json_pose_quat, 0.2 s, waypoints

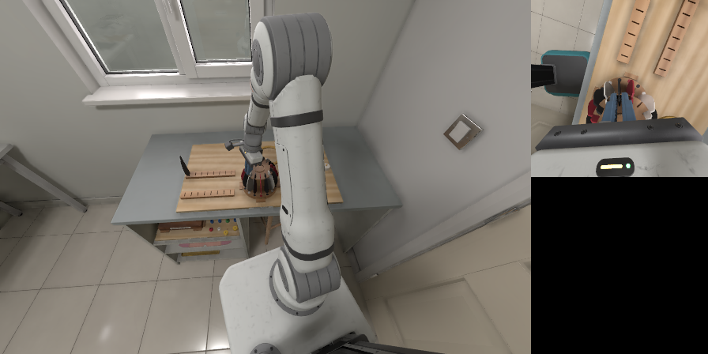R 503 13 152, -3 19 -98, 99 13 0, 8. Base. Head -20 52. Camera -6 124 760, 58 -22 -78, -35 -94 0
{"arm": {"position": [0.503, 0.013, 0.152], "rotation": [0.072, -0.657, -0.748, -0.062], "gripper": 0.008}, "base": [0.000, 0.000, 0.000], "head": [-0.355, 0.902]}

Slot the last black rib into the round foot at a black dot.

{"arm": {"position": [0.503, 0.013, 0.165], "gripper": 0.009}}
